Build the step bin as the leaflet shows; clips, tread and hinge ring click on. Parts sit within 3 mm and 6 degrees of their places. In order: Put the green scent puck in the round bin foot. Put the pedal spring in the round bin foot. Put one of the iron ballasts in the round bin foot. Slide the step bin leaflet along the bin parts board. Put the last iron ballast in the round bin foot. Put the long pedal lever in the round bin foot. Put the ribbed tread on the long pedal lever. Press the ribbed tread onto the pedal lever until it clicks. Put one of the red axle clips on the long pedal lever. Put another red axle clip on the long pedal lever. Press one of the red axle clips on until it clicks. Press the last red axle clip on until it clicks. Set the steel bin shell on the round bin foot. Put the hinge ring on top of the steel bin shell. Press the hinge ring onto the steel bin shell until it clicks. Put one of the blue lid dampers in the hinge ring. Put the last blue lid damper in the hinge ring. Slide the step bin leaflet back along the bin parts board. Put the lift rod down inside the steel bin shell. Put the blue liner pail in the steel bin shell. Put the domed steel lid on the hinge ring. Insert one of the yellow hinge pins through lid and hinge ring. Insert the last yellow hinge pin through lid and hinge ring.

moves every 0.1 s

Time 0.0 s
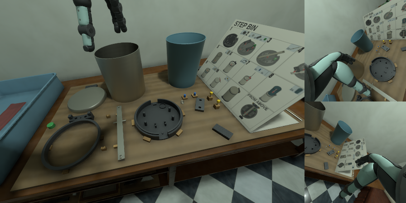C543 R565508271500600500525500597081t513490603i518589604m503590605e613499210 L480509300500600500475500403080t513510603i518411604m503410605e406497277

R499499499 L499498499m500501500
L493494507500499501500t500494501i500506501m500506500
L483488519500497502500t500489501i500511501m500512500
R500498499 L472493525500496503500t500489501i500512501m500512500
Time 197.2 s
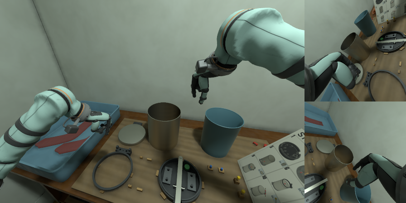C530 R536543332500600500485500599018t513518604i513560605m505536563e596530271 L452583333500600500429500430000t518463567i514459605m505464562e385581284

R530473530501499500500
R528481536501499500500
R525489539501499500500
R522496539501499500500
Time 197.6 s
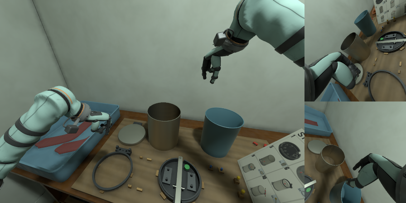C530 R548534348499600499483501598018t513518604i513561605m505536563e589528274 L452583333500600500429500430000t518463567i514459605m505464562e384581284

R517499531501499499500
R512500522
R507500511
hold
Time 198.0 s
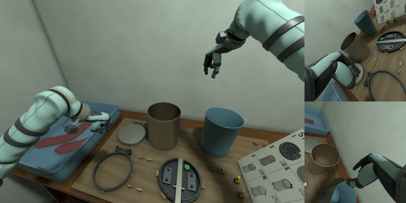C530 R554534358500600499481501598018t513518604i513561605m505536563e581527277 L452583332500600500429500430000t518463567i514459605m505464562e384580284

R501499499
hold
hold
hold
hold
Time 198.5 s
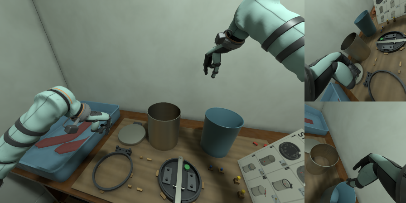C530 R554534359500600500482500598018t513518604i513561605m505536563e581528277 L452583333500600500429500430000t518463567i514459605m505464562e384581284

R501499497
R502499496
hold
hold
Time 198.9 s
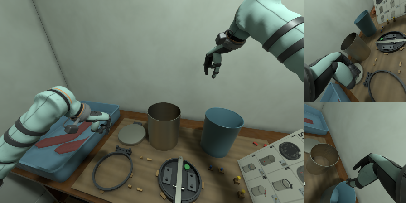C530 R554534358500600500482500598018t513518604i513561605m505536563e582528277 L452583333500600500429500430000t518463567i514459605m505464562e384581284

hold
hold
B501495500
B503485500
B504474499
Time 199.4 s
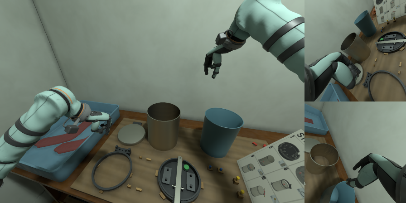C530 R554534358501600500482500598018t513518604i513561605m505536563e585528277 L452583333501600500429500430000t518463567i514459605m505464562e387580284

B506463499
B508454499
B509447499
B509441498
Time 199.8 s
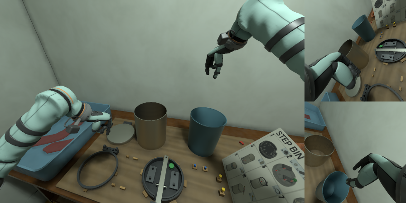C530 R555534358500600500482500598018t513518604i513561605m505536563e583528277 L452583332500600500428500430000t518463567i514459605m505464562e385580284

B510438498
B510437499
B510439499
B510442498
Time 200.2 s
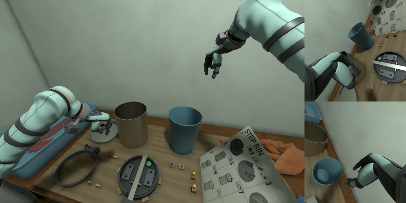C530 R554534358500600500482500598018t513518604i513561605m505536563e582528277 L451582333500600500429500430000t518463567i514459605m505464562e384581284

B509447498
B508454499
B506463499
B504473499
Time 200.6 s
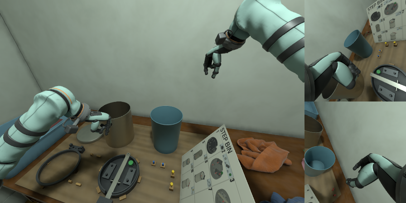C530 R554534358500600500482500598018t513518604i513561605m505536563e582528277 L451582333500600500429500430000t518463567i514459605m505464562e384581284

B502484500
hold
hold
hold
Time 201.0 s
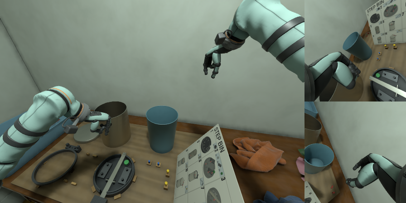C530 R554534358500600500482500598018t513518604i513561605m505536563e581528277 L451583333500600500429500430000t518463567i514459605m505464562e384581284

hold
hold
hold
hold
